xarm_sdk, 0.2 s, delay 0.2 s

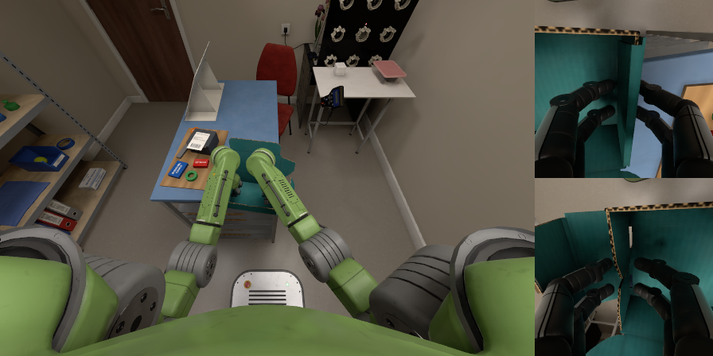R 456 -43 887, 5 -26 -97, 17 95 -25, 24, tips 18 -20 147, 18 20 147, -18 20 147, -18 -21 146. L 488 171 873, 9 13 -99, 14 98 15, 21, tips 19 19 147, 18 -18 147, -18 -19 147, -18 19 146. Base. Head 0 57. Camera 102 1 1575, 54 0 -84, 0 -100 0
right.set_servo_cartesian([456.2, -43.4, 887.2, -165.7, 5.2, 171.1])
right.set_gripper_position(160)
right.move_thumb(18.5, -19.8, 146.6)
right.move_index(18.4, 19.9, 146.8)
right.move_middle(-18.4, 20.0, 146.6)
right.move_ring(-18.4, -20.6, 146.4)
left.set_servo_cartesian([488.0, 171.0, 873.0, 171.6, 4.2, 171.4])
left.set_gripper_position(142)
left.move_thumb(18.6, 18.8, 146.8)
left.move_index(18.4, -18.4, 146.8)
left.move_middle(-18.4, -18.6, 146.6)
left.move_ring(-18.4, 18.5, 146.2)
base.move(0.0, 0.0, 0.0)
head.move(0.1, 57.2)

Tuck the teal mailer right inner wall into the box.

right.set_servo_cartesian([456.5, -43.5, 887.0, -165.8, 5.1, 171.1])
right.set_gripper_position(45)
right.move_thumb(18.5, -11.3, 146.6)
right.move_index(18.4, 10.1, 146.9)
right.move_middle(-18.4, 11.9, 146.6)
right.move_ring(-18.4, -13.9, 146.4)
left.set_servo_cartesian([488.2, 170.9, 872.9, 171.6, 4.2, 171.4])
left.move_thumb(18.6, 18.7, 146.9)
left.move_index(18.4, -18.7, 146.9)
left.move_ring(-18.4, 18.9, 146.3)
base.move(0.0, -0.1, 0.0)
